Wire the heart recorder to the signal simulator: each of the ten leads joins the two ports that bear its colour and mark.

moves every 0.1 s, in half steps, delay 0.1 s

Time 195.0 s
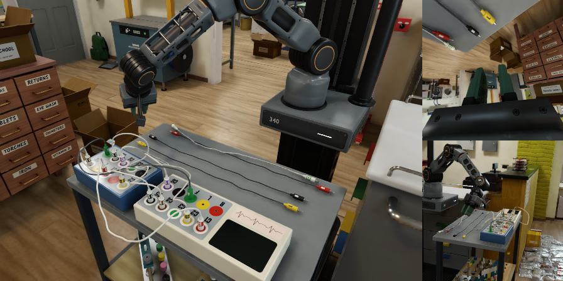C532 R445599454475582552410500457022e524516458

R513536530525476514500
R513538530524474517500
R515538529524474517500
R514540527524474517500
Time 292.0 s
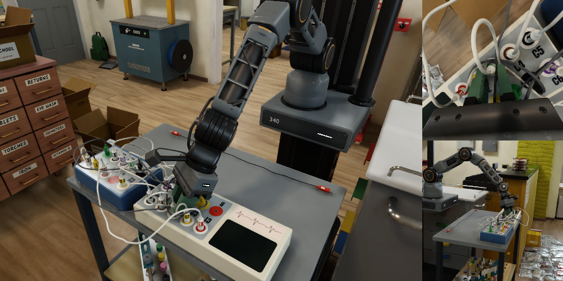C532 R484615365460589479455500589022e544519429

R501494502
R512460506502500496500
R520426511505502489500
R526404513511502480500
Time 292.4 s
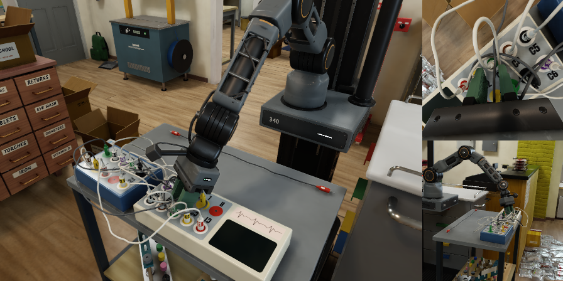C532 R486610365462590480455500589022e545517431

R529400514515500472500
R537402515514500468500
R548410520514504468500
R563434524514512468500
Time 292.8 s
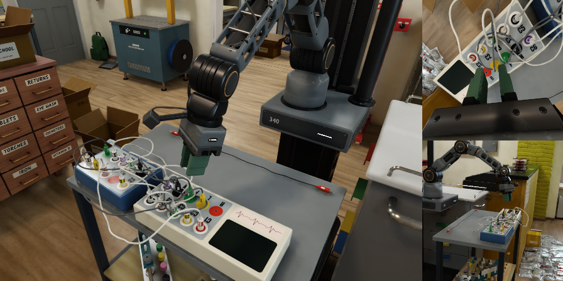C532 R493589369480597490456501590022e549508436

R576462525514518468500
R580488527513522469500
R579504526511524470500
R576514525509524472500
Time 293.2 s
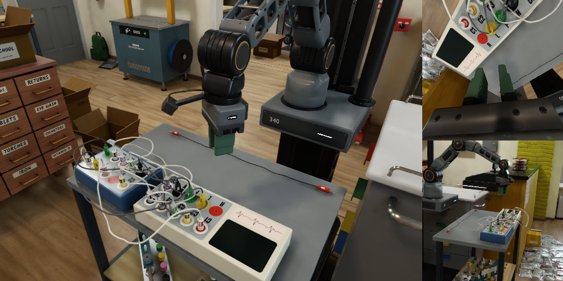C532 R509582374502600500469501595022e553503440

R575520523508524473500
R574524522507524471500
R574524522505524469500
R574524522504524471500
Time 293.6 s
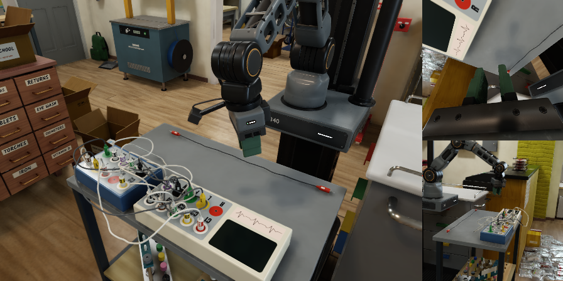C532 R525586379523597503486500599022e555501441

R572522523501524470500
R572522523499524471500
R569524522499524471500
R571524521498524470500
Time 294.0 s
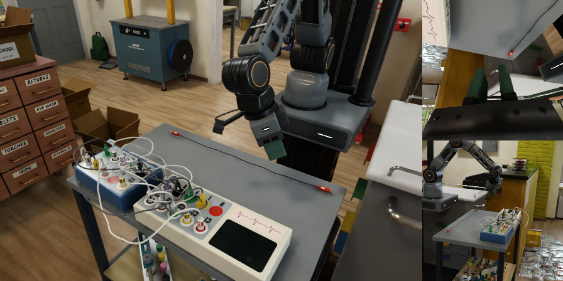C532 R541591384543590498505500600022e557498443

R569524522497524471500
R569524522495524472500
R569526522494524470500
R566530522492522471500
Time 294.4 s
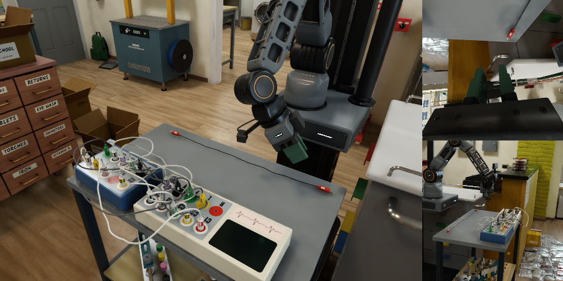C532 R554596388558580488521500598022e558497445

R565534523491522472500
R562538523491524472500
R558544520489524474500
R553554519487524475500
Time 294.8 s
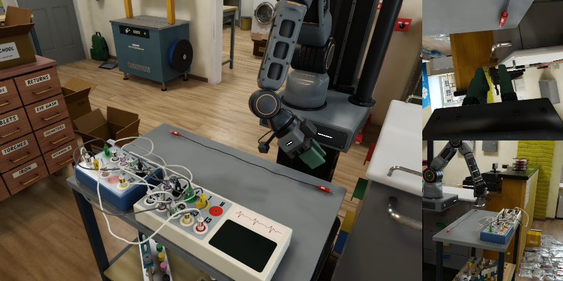C532 R570605394571563469539500592022e557498444

R546562517487524475500
R530570511489520481500
R515568507492514489500
R507540503
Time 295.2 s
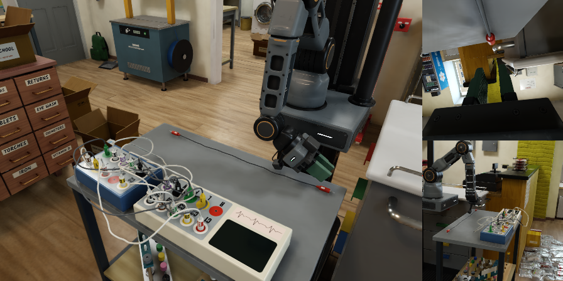C532 R579619397574548453553500585022e551509434

R501512502
R500500500
hold
hold
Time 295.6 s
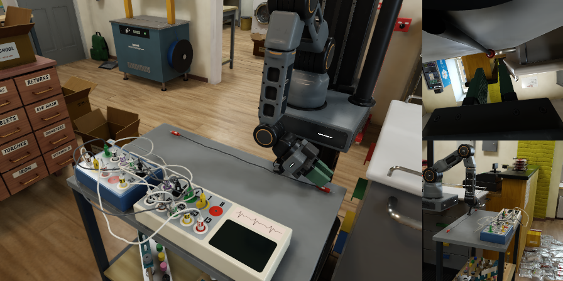C532 R579622397574547452554500584022e548514431

R500500500
R501506502500502500500
R502514503500504500500
R502518503
R501518502
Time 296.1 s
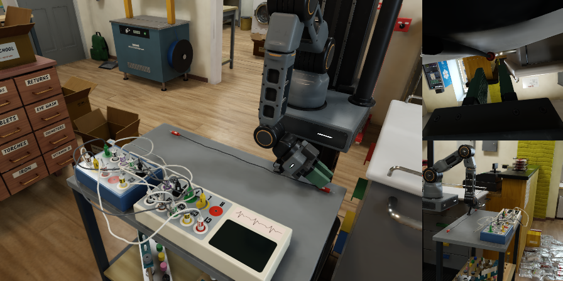C532 R579623397573547451555500583022e548516430

R500514500
R500510500
R500506500
hold
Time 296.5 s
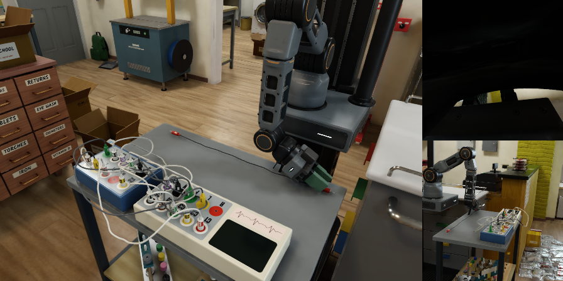C532 R580627398573547451556500583022e547519428

hold
hold
R499500498500500500486
hold
hold
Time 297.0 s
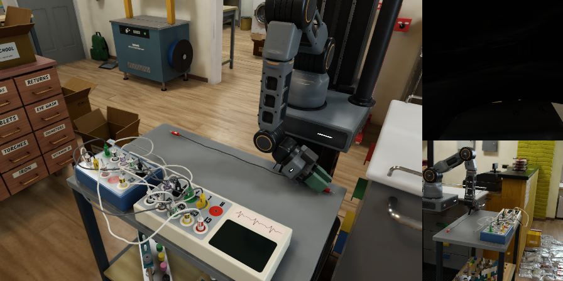C532 R579627397573547451556500583022e546519428

hold
hold
hold
R498480501
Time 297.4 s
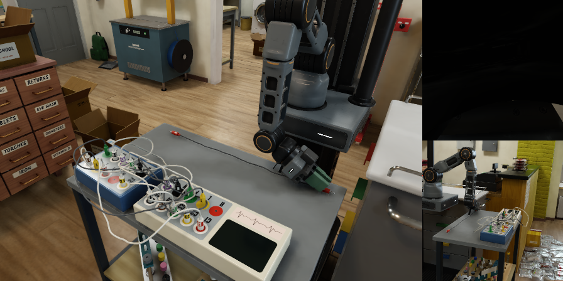C532 R579627397573547451556500583011e546519428

R497444500503496505496
R493420497508490511500
R489414491511482516500
R479420488512476521500
